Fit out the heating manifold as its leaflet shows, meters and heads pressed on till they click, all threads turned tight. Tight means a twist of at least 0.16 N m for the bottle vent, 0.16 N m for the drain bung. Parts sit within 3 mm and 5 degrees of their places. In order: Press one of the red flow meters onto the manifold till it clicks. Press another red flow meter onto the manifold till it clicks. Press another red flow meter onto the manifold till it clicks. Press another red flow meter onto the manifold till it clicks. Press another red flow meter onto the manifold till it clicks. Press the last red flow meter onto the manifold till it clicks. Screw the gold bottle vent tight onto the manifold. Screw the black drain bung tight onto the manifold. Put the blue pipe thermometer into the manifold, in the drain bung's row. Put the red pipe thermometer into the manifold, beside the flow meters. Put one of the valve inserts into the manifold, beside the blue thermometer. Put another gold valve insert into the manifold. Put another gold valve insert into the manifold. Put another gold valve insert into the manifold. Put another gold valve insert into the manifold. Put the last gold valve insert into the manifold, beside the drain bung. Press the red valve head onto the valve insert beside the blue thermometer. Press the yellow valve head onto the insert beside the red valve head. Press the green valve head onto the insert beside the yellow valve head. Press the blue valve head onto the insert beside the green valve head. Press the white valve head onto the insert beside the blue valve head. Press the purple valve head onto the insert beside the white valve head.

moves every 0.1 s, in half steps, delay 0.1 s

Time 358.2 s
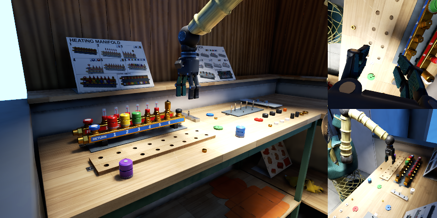C514 R528534455499600500442500581068e599416378

R605536501e467508439
R606540503e458512448
R606542503e453516458
R604542504e447520468
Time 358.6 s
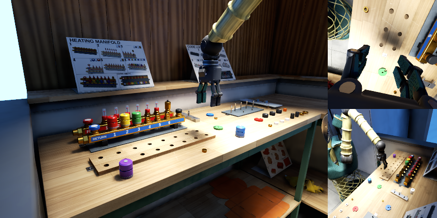C514 R554543456499600500442500581068e591419364

R603542502e442522480
R601546503e445520497
R597550504e452518517
R587554503e464512533
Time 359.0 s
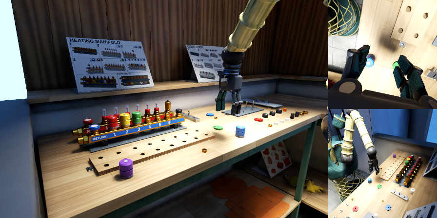C514 R574551457499600500442500581068e584421362

R561554501e481506543
R535546500e492502542
R516528500e495502524
Re495502507
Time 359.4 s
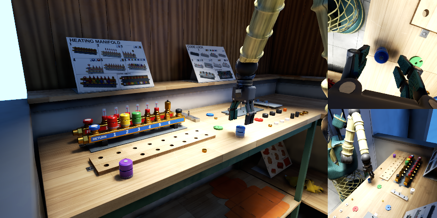C514 R587562458500600500442500581068e580422371

hold
R499498498500502500500
R500500500
R500504500
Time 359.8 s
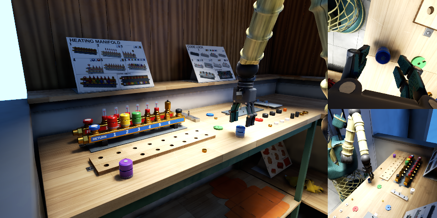C514 R588563458500600500442500581068e580422371

R500518500
R497532499
R498540501e495504535
R500538500500500500485e495504535
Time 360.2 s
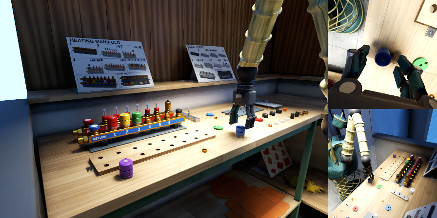C514 R587567458500600500442500582068e580423375

R501526497e499502526
R502514499e500500516
Re501500506
hold
